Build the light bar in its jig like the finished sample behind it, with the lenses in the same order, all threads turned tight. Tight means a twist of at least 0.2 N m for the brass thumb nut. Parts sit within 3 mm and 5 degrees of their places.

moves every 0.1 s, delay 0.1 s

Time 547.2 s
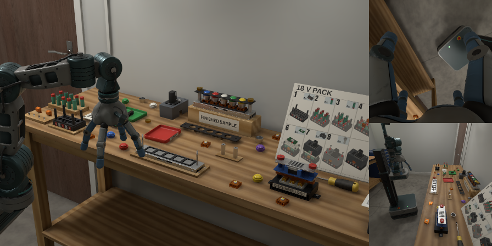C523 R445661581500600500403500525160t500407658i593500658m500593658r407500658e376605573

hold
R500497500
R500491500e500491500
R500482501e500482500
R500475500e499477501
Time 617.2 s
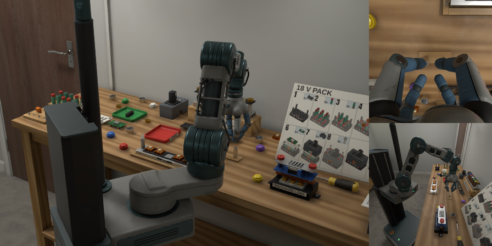C523 R546690665499600500481500598032t500474657i525500658m500525657r475500658e525596602

R505507500
hold
R499500500
hold
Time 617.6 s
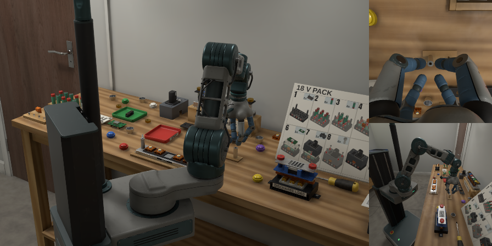C523 R548692665500600500481500598032t500474657i525500658m500525657r475500658e527597603

R500501500
R500504499
R499509498i499500500r501500500
R499515498t500503499i494500498m500495498r506500498e503505501
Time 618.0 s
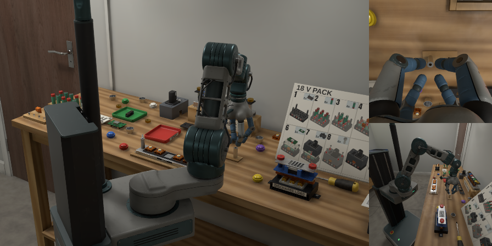C523 R548694665500600500481500598032t500474657i525500658m500525657r475500658e527597603

R499519499t500503500i498500500m500498500r502500500
R500520500t500502499i496500498m500496498r504500498
R500518500t500501501i501500501m500500501r499500501
R500513500t500501499i496500499m500497499r504500499
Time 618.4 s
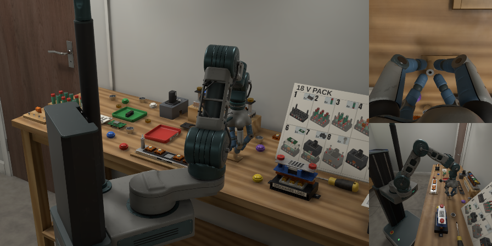C523 R548701664500600499481501598026t500477657i522500657m500522656r478500657e528599605

R501508499t500504498i492500497m500493497r508500497
Rt500500501i501500501m500501501r499500501
Rt500499501
hold
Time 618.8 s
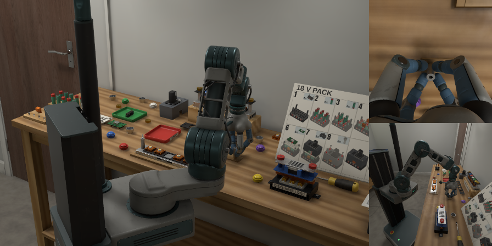C523 R548705664500600500481500598022t500479657i519500656m500519656r482500656e528601606

Rt500504500i497500501m500497501r503500501
hold
Rt500504500i495500500m500495500r506500500
Rt500504500i494500500m500495500r506500500
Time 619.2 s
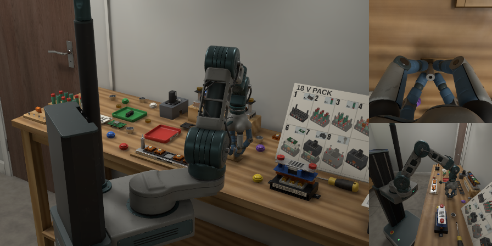C523 R548704664500600500481500598019t500481657i518500658m500519657r482500658e528601606

Rt500504500i494500500m500495500r506500500
Rt500504500i497500500m500495500r501500500
Rt500501500m500499499r503500499
Rt500503498i493500496m500494497r508500496
Rt500506497i488500494m500489494r513500494
Rr512500494
Rm500490495
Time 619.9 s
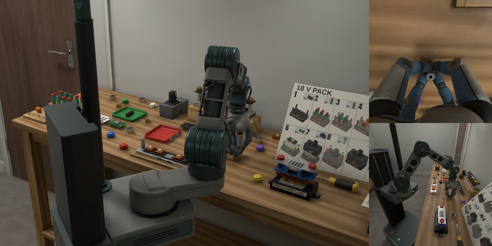C523 R548704664500600500481500598012t500485657i515500658m500516658r485500658e528601606

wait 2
R500493500
R500484500
R498473499
R495466497
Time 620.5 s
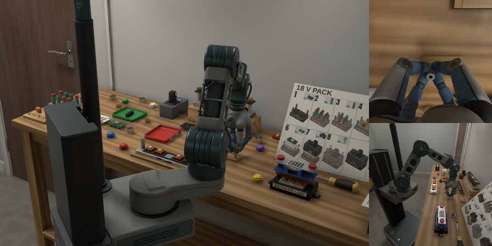C523 R548700664500600500481500598012t500485657i515500658m500516658r485500658e528600605

R484463490
R472466483
R462476476
R456487472
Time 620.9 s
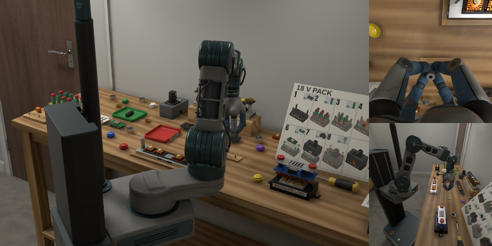C523 R539685659500600500481500598012t500485657i515500658m500516658r485500658e523594596

R454495470
R454499471
R460500475
R468501480
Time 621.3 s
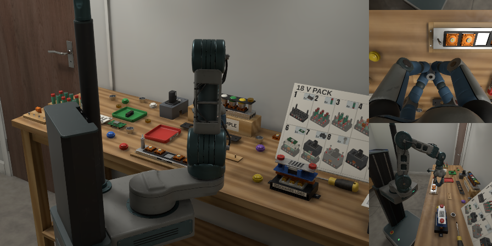C523 R520683647501600500481500598012t500485657i515500658m500516658r485500658e517589582

R478501486
R485500490
R491500495
R496500498
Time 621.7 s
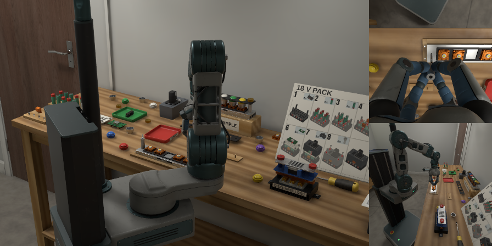C523 R511683641500600500481500598012t500485657i515500658m500516658r485500658e515588575

R499500499
hold
hold
hold
hold
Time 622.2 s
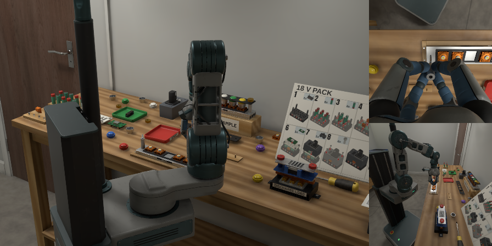C523 R511683641500600500481500598012t500485657i515500658m500516658r485500658e515588575

R500501500
R500502501
R500504501
R501505500
R501505499
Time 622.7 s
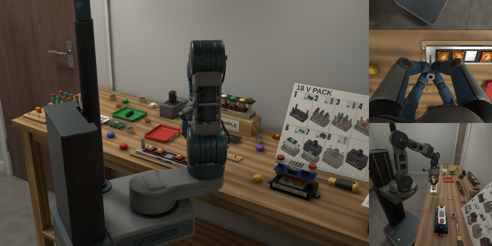C523 R511684641500600500481500598012t500485657i515500658m500516658r485500658e515588576

R500506499
R500506500
R500506501
R500505500
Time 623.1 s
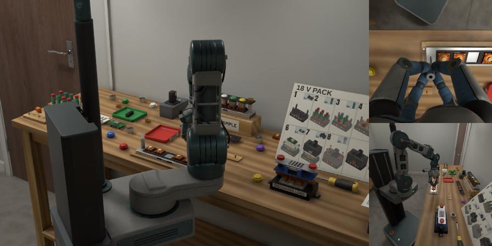C523 R511687641500600500481500598012t500485657i515500658m500516658r485500658e515588577

R500505500
R500506500
R500506500
R500506500
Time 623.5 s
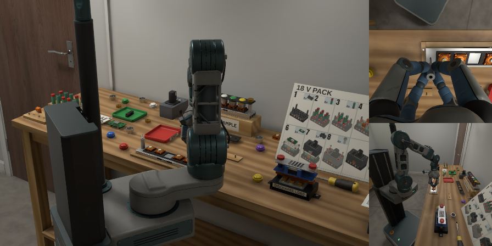C523 R511689641500600500481500598012t500485657i515500658m500516658r485500658e515588579

R500505500
R500505500
R500506500
R500506500
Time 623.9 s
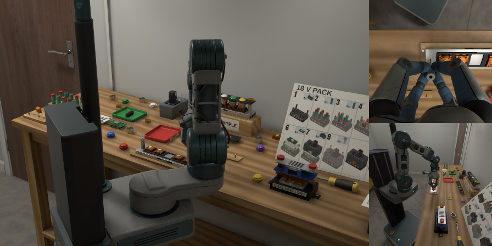C523 R511691641500600500481500598012t500485657i515500658m500516658r485500658e515589580

R500505500
R500505500
R500506500
R500506500
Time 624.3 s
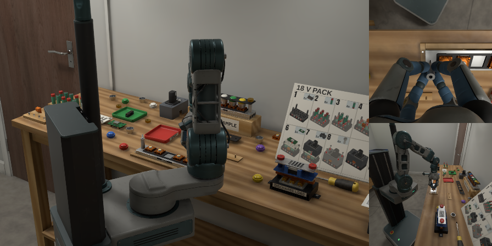C523 R511694641500600500481500598012t500485657i515500658m500516658r485500658e515589581

R500506500
R500505500
R500505500
R500506500
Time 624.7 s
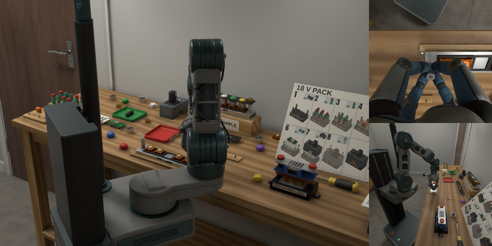C523 R511696641500600500481500598012t500485657i515500658m500516658r485500658e515589583

R500506500
R500506500
R500505500
hold
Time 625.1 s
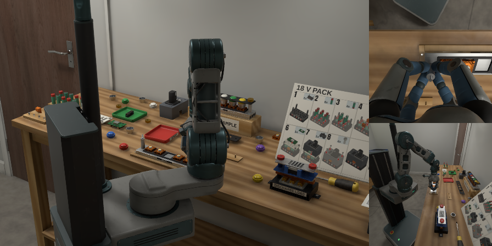C523 R511699641500600500481500598012t500485657i515500658m500516658r485500658e515589584

R500501500
R500501500
Rt500503498i492501496m500494497r507501496
Rt500501499i498500499m500499499r502500499
Rt500498500i502500500m500502500r498500500
Rt500496500i504500500m500504500r496500500
Rt500494500i507500500m500506500r492500500
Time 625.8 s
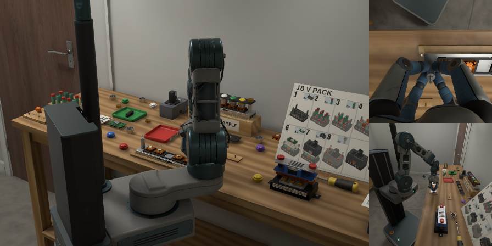C523 R511700641500600500481500598015t500484657i517500658m500517658r484500658e515589585

Rt500494500i506500499r493500499
Rt500497500i504500499m500503500r496500499
hold
hold
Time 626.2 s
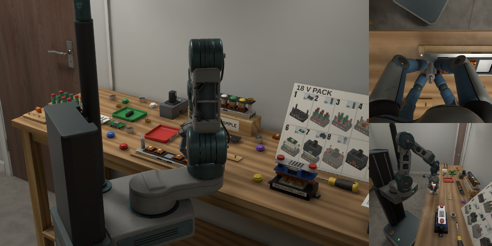C523 R511700641500600500481500598025t500478657i523500658m500522658r477500657e515589585

Ri499500500
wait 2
R500493500
R500485500
R500475499
R504470500t500493500i507500500m500507500r494500500
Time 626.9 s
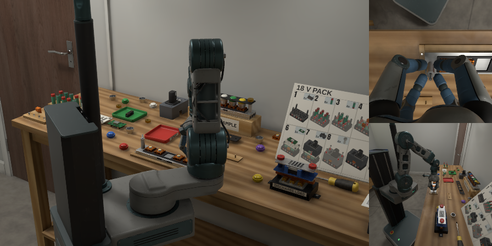C523 R511697641500600500481500598025t500478657i522500657m500522658r477500657e515589583

R520474500t500482500i518500500m500518500r483500500
R537483500
R548491501
R551496503
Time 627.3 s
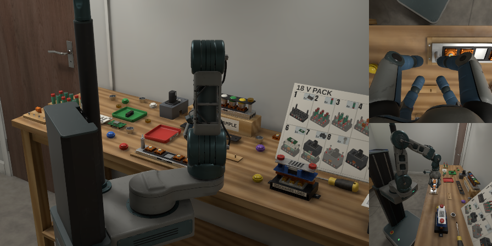C523 R522686641500600500481500598056t500462657i537500658m500537658r464500657e517589577

R551499505
R551499505
R551499504
R551500504
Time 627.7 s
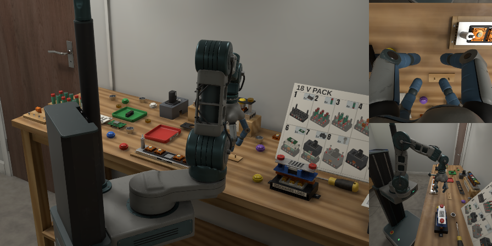C523 R541685643499600499481500598061t500460657i540500657m500540658r461500657e521590580

R551501502e521509510
R551501501
R551502497
R550504496
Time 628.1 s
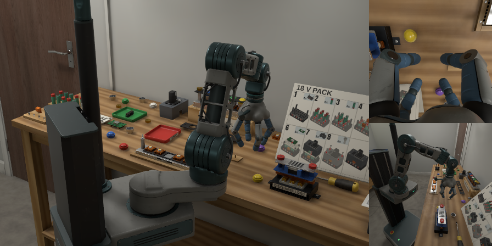C523 R563685643499600499481500598061t500460657i540500657m500540658r461500657e530593586

R549507492
R547510488
R539514487
R529516489
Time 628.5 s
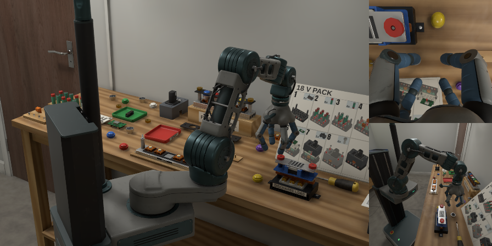C523 R584688640499600499481500598061t500460657i540500657m500540658r461500657e540598589

R517516493
R508513496
R503507499
hold
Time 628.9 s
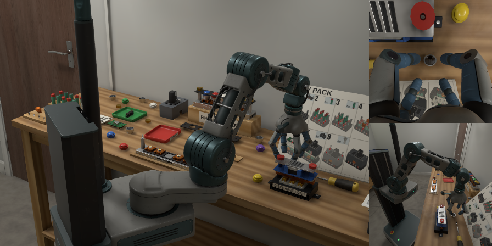C523 R593695637499600500481500598061t500460657i540500657m500540658r460500657e546602590

R500500500
hold
R499501500t500504500i495500500m500494500r504500500
R498505499
R498510498i495500500r504500500
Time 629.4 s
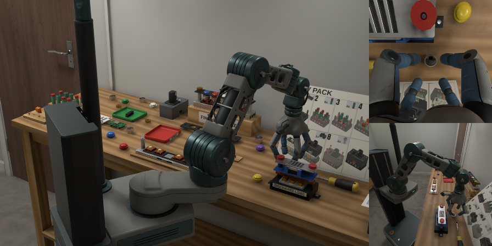C523 R593696637500600500481500598057t500462657i538500657m500538658r462500657e546602590

R498517498t500504500i496500500m500497500r504500500
R499521499t500501500i497500499m500496499r503500499
R500522500500501500500t500504499i492500498m500491497r508500498
R500519500t500501500i498500499m500497499r502500499
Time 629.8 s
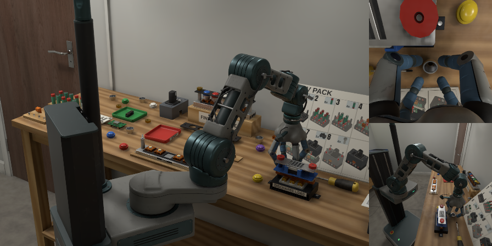C523 R592703636500600500481500598048t500465657i533500657m500533657r466500657e547603591

R500514500t500504499i494500498m500494498r506500498
R500508500t500499501i500500501m500502501r499500501
R500504500t500503499i495500499m500496499r504500499
Rt500499501i504500502m500505502r496500502
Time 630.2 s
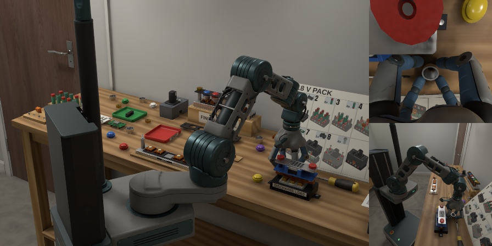C523 R592709636500600500482500598042t500468657i529500656m500528656r470500656e549605592

hold
Rt500502501i498500501m500499501r501500501
Rt500504501i496500501r503500501
Rt500505500i495500500m500495500
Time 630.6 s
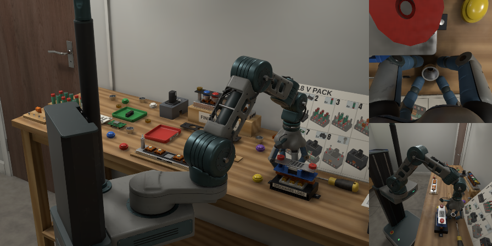C523 R592709636500600500482500598042t500469657i530500657m500530657r469500657e549606592

Rt500505500i495500500m500496500r504500500
Rt500506500i495500500m500496501r505500500
Rt500505500i495500500m500496500r505500500
Rt500505500i495500500m500495500r505500500
